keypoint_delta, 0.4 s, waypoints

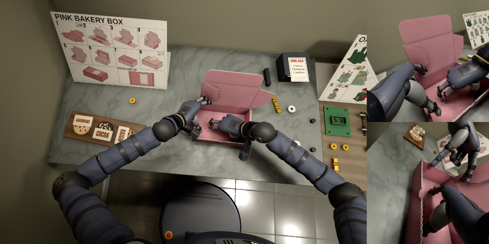R 182 932 206, -1 100 1, -86 -1 51, 96, tips 15 -8 123, 23 106 124, 6 110 124, -10 41 66, -21 40 59. L 93 844 251, 54 84 -1, -30 18 -94, 96, tips 15 12 123, 24 -106 124, 7 -104 126, -10 -40 66, -21 -39 59. Base. Camera 947, 1 97 26, 100 -1 0

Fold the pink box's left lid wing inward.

R502486501502497497500501493t501500500i500500500m500498501r500500500l499500499 L501483452456513498482520489t500500500i500499500m498494498r500500500l500500500 B500500500
